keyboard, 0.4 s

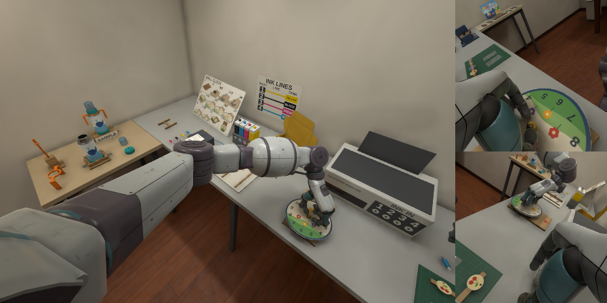R 740 581 233, -8 99 -9, -84 -2 55, 27, tips 22 25 153, 22 90 155, 9 54 93. L 330 680 379, -13 99 -6, -51 -1 86, 8, tips 24 -38 133, 26 -79 135, 9 -55 92. Base. Camera 718, 0 66 75, 100 0 0

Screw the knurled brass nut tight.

L> a1 w2 q37 x1
